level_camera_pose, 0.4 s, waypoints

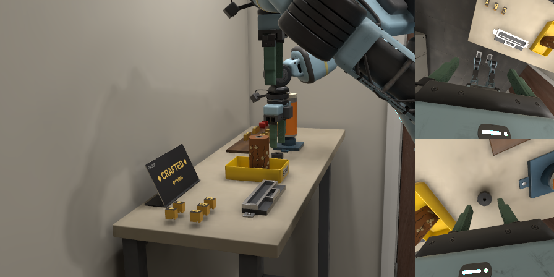R 203 383 1577, 0 100 0, 48 0 88, 56. L 130 119 1057, 0 100 0, 25 0 97, 110. Base. Camera 443, -1 23 97, 100 4 0
R551596644500600500548500588056 L533530514500600500525500597110 B500500500

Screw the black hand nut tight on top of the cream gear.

R551607644500600499549501587056
